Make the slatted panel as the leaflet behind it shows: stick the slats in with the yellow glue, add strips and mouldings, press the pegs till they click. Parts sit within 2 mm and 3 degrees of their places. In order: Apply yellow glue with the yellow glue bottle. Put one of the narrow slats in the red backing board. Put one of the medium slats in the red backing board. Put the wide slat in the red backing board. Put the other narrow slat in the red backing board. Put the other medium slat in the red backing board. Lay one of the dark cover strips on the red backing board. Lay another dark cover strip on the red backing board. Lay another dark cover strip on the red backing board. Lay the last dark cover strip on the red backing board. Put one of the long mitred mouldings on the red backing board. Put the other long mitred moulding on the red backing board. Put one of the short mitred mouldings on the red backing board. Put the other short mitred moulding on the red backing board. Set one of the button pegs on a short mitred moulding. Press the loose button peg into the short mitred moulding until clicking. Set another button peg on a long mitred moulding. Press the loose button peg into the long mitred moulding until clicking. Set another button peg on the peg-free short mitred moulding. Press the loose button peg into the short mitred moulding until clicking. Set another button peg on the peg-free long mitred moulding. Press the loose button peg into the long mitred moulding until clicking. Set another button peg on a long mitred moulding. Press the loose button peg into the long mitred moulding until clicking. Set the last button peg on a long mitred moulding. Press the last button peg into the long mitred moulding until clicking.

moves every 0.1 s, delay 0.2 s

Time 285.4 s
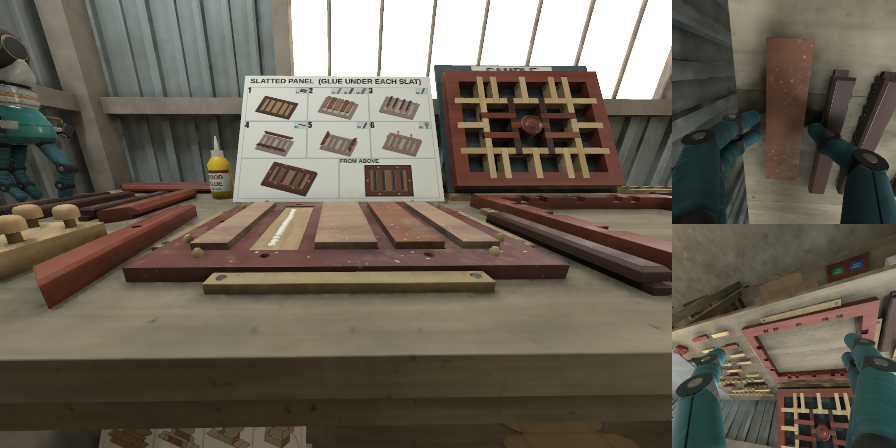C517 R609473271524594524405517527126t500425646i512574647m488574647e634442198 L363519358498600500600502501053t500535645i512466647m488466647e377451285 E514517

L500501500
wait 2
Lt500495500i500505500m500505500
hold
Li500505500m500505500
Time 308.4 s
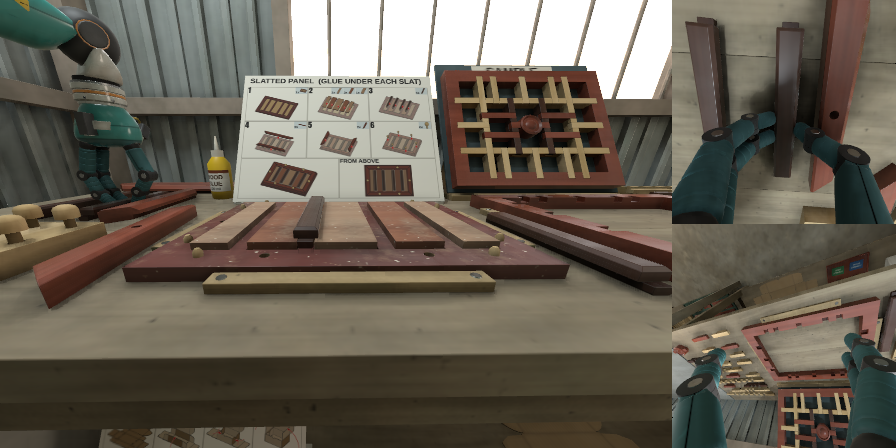C517 R609473271524594524405517527126t500425646i512574647m488574647e634442198 L409520349497600500600503500018t500519645i512484647m488484647e377450283 E514517

L515463489
L529460479
L541469470500500499500
L549483466e503493501
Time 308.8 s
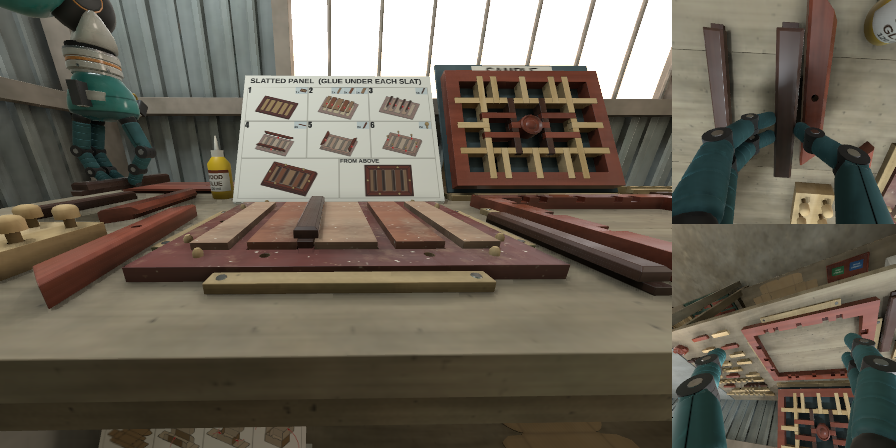C517 R609473271524594524405517527126t500425646i512574647m488574647e634442198 L415505344497600500600503500018t500519645i512484647m488484647e376447281 E514517

L553495464
L555500465
L556504467
L559504471e523499531
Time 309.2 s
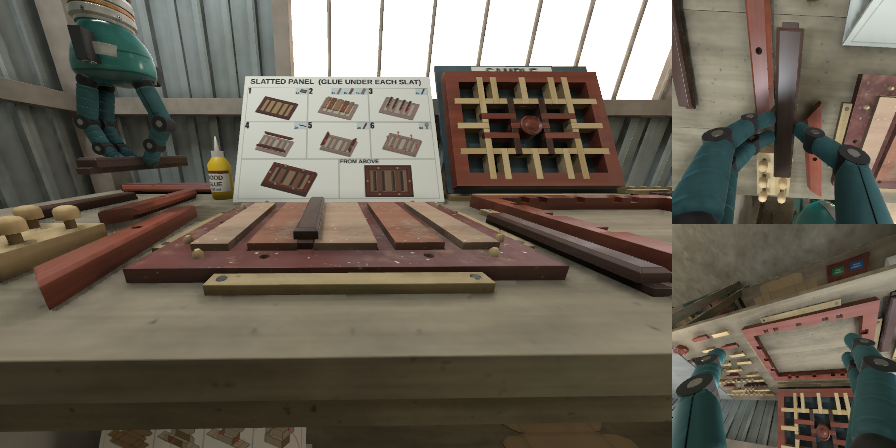C517 R609473271524594524405517527126t500425646i512574647m488574647e634442198 L437501329498600501600502500018t500519645i512484647m488484647e378446284 E514517

L561504477e532498538
L563503482e540498542
L564503486e547500543
L564504491e552500540
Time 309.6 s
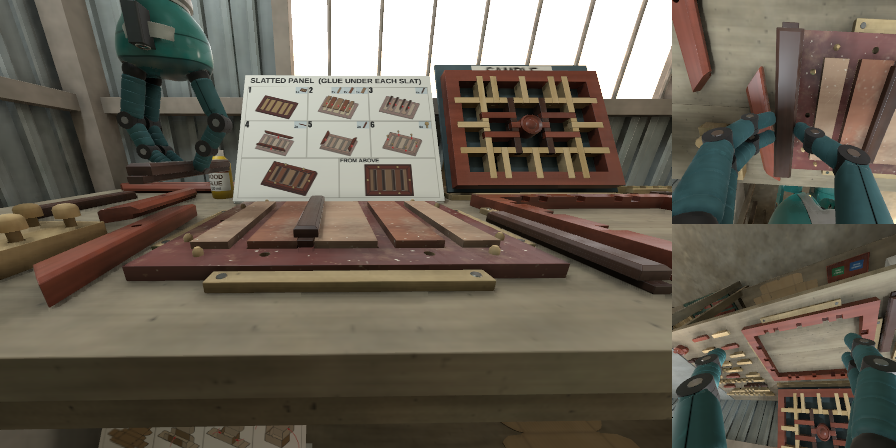C517 R609473271524594524405517527126t500425646i512574647m488574647e634442198 L463503319497600500600503500018t500519645i512484647m488484647e392445299 E514517

L565504496e557501536
L565504499e561503531
L562505500499501499500e558502523
L556507500
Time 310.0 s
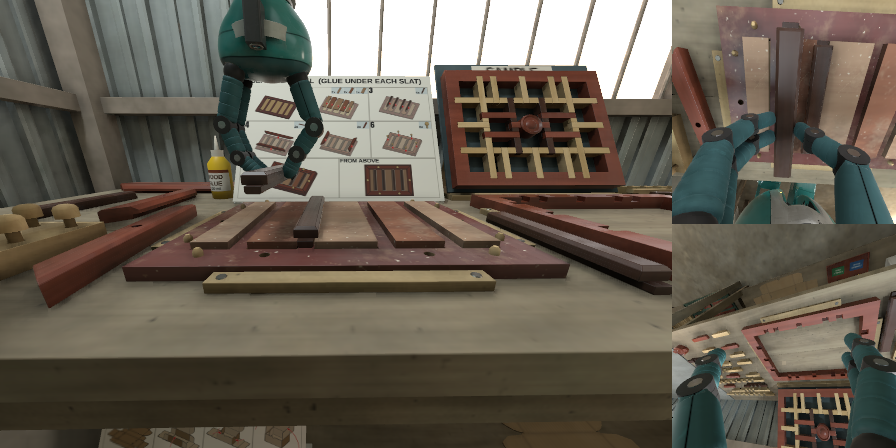C517 R609473271524594524405517527126t500425646i512574647m488574647e634442198 L491505316497600500600503500018t500519645i512484647m488484647e417445315 E514517

L544509500
L532509500
L519510500
L509509500
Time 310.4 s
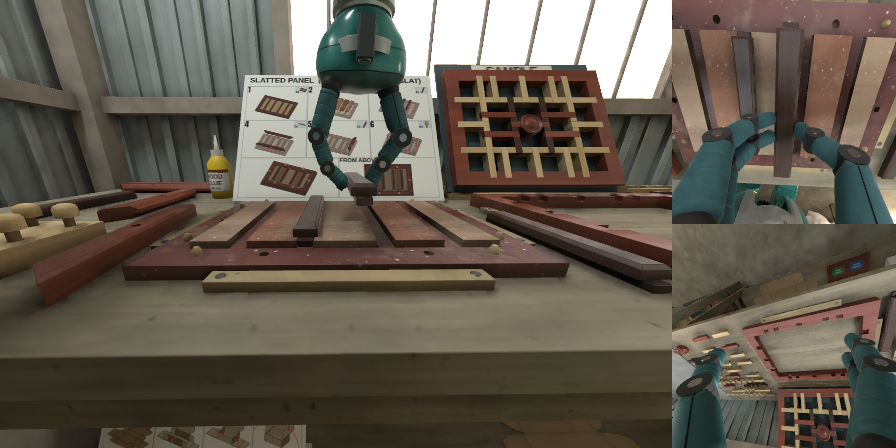C517 R609473271524594524405517527126t500425646i512574647m488574647e634442199 L511508315498600499600502499018t500519645i512484647m488484647e437447320 E514517

L502506501
L500504500
hold
hold
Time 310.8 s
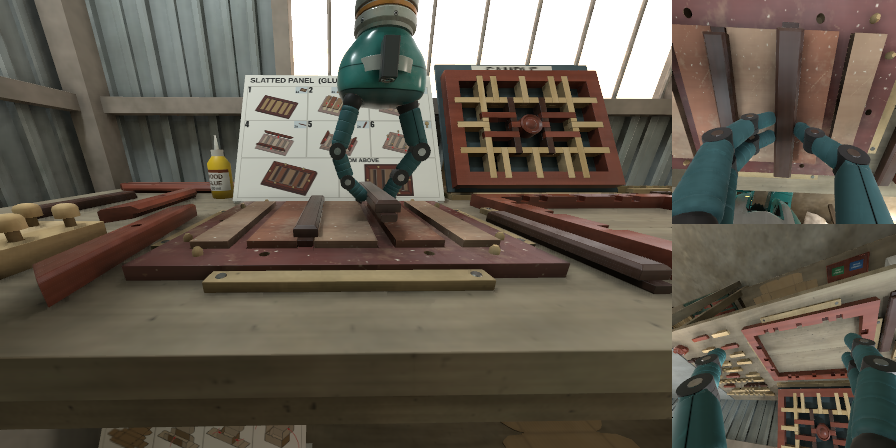C517 R609473271524594524405517527126t500425646i512574647m488574647e634442198 L513511316498600499600502499018t500519645i512484647m488484647e439449321 E514517

hold
L499505500501499500500
L499509500502499501500
L500509500
L500507500
